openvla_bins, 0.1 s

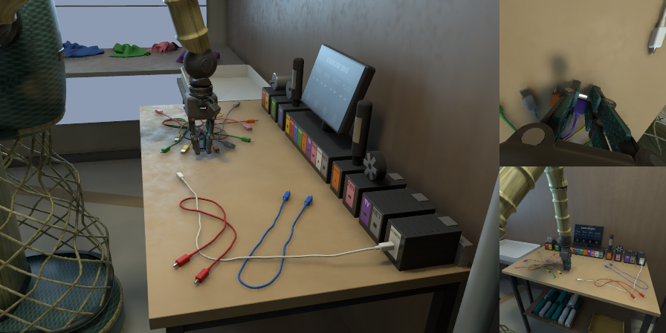R -134 -59 1257, -3 90 43, -95 10 -29, 19. Base. Camera 523, 2 -90 -43

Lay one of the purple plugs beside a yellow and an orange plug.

129 132 129 129 127 129 68 128 128 128
